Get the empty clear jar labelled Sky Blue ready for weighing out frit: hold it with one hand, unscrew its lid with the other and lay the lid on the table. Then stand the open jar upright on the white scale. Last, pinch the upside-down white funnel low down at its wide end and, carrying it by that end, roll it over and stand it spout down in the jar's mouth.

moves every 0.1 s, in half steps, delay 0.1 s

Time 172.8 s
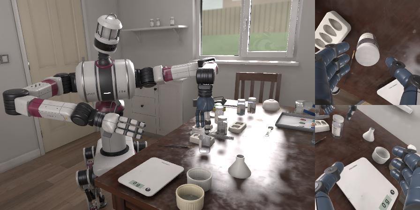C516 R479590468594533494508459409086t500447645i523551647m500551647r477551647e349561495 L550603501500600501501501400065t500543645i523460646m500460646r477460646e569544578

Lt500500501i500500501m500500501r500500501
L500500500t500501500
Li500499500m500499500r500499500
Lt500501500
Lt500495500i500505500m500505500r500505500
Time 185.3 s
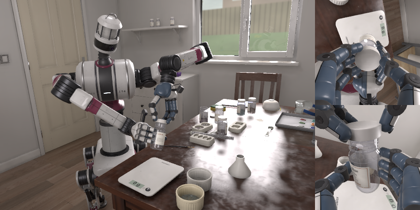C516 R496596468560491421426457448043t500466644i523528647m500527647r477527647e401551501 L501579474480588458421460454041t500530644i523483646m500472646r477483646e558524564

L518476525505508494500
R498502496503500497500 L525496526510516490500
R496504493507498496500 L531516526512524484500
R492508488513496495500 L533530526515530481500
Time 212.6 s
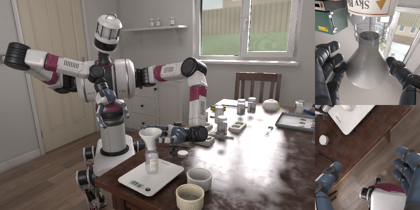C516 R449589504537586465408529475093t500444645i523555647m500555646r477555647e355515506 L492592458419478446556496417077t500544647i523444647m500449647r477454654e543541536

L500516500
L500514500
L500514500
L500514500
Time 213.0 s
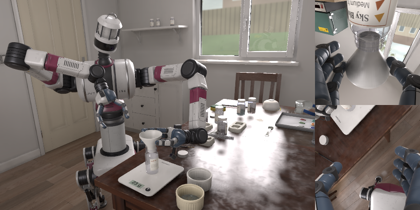C516 R449590504537586465408529475093t500444645i523555647m500555646r477555647e355515505 L492595458419478446556496417077t500544647i523444647m500449647r477454654e543543536

hold
hold
hold
Lt500498500r500503500
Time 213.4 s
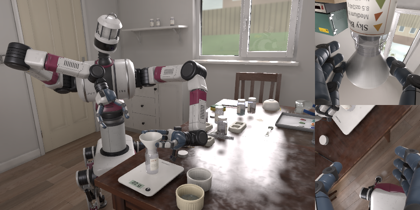C516 R449590504537586465408529475093t500444645i523555647m500555646r477555647e355515505 L492596458419478446556496417077t500544647i523444647m500449647r477454654e543544535

Lt500499500r500501500
Lt500502500i500498500m500498500r500501500
Lt500503500i500497500m500497500r500501500
Lt500505500i500495500m500495500r500501500
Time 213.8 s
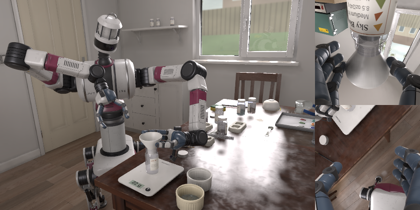C516 R449590504537586465408529475093t500444645i523555647m500555646r477555647e355515505 L492597458419478446556496417078t500544647i523444647m500449647r477453654e543544535

Lt500511500m500492500r500493499
Lt500515499i500498500m500493500r500483496
Lr500479495
Lt500509498i500500499r500481494
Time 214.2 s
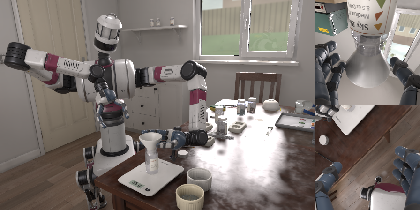C516 R449590504537586465408529475093t500444645i523555647m500555646r477555647e355515505 L492596458419478446556496417094t500553647i523439647m500441647r477448653e543544535

Lr500487496
Lt500503499r500493497
Lr500498498
Lr500502499
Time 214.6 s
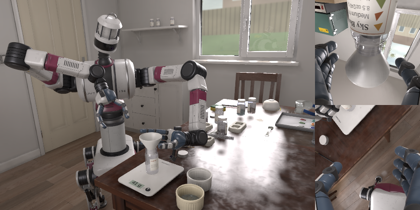C516 R449590504537586465408529475093t500444645i523555647m500555646r477555647e355515505 L492596458419478446556496417103t500561645i523440646m500440647r477429648e543544535

Lr500504499
Lr500506500
L501500501r500506500
L509500505r500506500
L519500512
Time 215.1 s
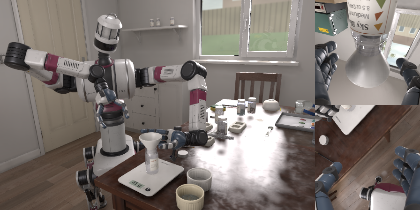C516 R449590504537586465408529475093t500444645i523555647m500555646r477555647e355515505 L492596458419478446556496417105t500562645i523439646m500440647r477435647e543544535

L533498523
L545494531
L555484538e525480532
L561476540
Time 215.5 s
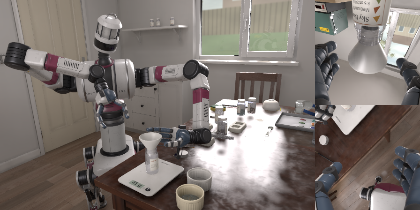C516 R449590504537586465408529475093t500444645i523555647m500555646r477555647e354515505 L498596462419479446556496417105t500563645i523439646m500440647r477439647e547543539

L561466540
L558462540
L545466531
L529478519
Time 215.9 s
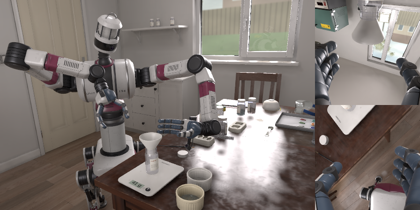C516 R449590504537586465408529475093t500444645i523555647m500555646r477555647e354515506 L511590470419479445557496418105t500563645i523439646m500440647r477439647e553537548

L513490507
L504496501
hold
hold
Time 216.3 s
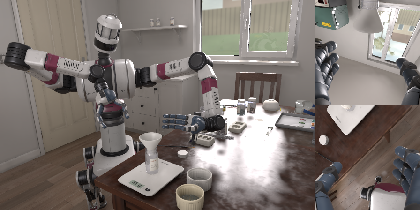C516 R449590504537586465408529475093t500444645i523555647m500555646r477555647e355515505 L515587473419479446556496417105t500563645i523439646m500440647r477439647e555535552

hold
hold
hold
hold
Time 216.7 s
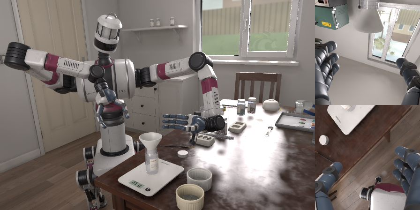C516 R449590504537586465408529475093t500444645i523555647m500555646r477555647e355515506 L515587473419478446556496417105t500563645i523439646m500440647r477439647e555535552

hold
hold
hold
hold
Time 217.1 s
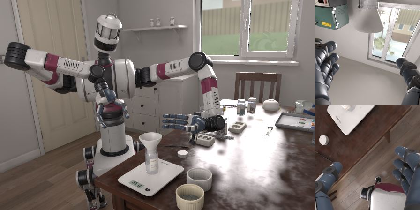C516 R449590504537586465408529475093t500444645i523555647m500555646r477555647e355515506 L515587473419478446556496417105t500563645i523439646m500440647r477439647e555535552

done
